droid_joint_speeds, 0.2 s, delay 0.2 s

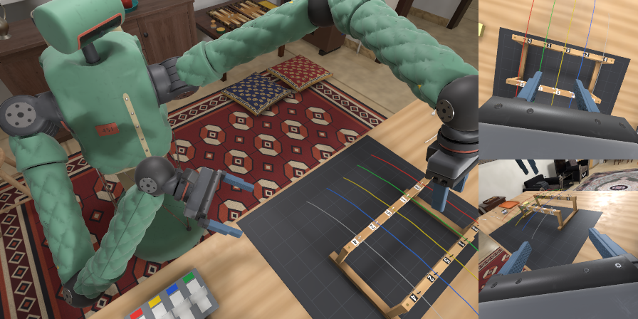R joints 53 5 -41 124 -150 80 24, 677 198 1036, 62 72 -31, 76 -66 0, 110. L joints -39 129 43 80 -73 76 27, 879 563 1108, 32 12 -94, 17 -98 -7, 60. Torso joints 457. Camera 960 51 1586, -58 29 -76, 46 89 -1

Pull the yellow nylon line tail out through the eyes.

[0.00, 0.00, 0.00, 0.00, 0.00, 0.00, 0.00, 0.00, 0.00, 0.00, 0.00, 0.00, 0.00, 0.00, 0.00, 0.45, 0.000]
